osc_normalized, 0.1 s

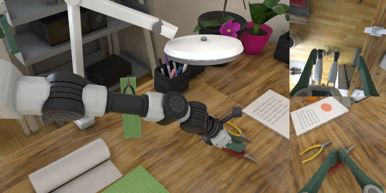R 853 -796 29, 64 -31 -70, -41 -91 3, 4. L 426 -80 273, 0 0 -100, 0 -100 0, 124. Camera 198 -1085 783, 50 58 -64, 76 -65 -1

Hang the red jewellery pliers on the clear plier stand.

[0.005, 0.002, -0.006, 0.000, 0.000, 0.000, 0.89, 0.000, 0.000, 0.000, 0.000, 0.000, 0.000, -1.00]
